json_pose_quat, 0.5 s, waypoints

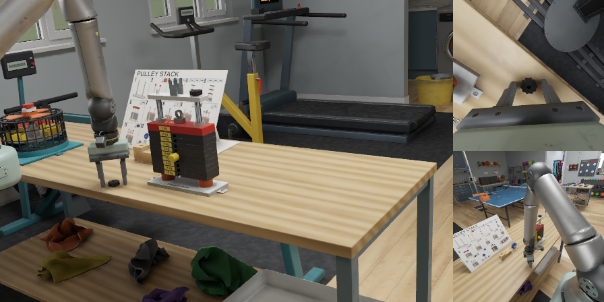R 392 -103 794, 0 0 -100, -71 70 0, 52. Base. Camera -536 -1310 1294, 74 61 -28, 61 -78 -9
{"arm": {"position": [0.392, -0.103, 0.794], "rotation": [0.000, -0.385, 0.923, 0.000], "gripper": 0.052}, "base": [0.000, 0.000, 0.000]}

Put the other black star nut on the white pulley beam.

{"arm": {"position": [0.392, -0.103, 0.795], "rotation": [0.000, -0.381, 0.925, 0.000], "gripper": 0.000}}
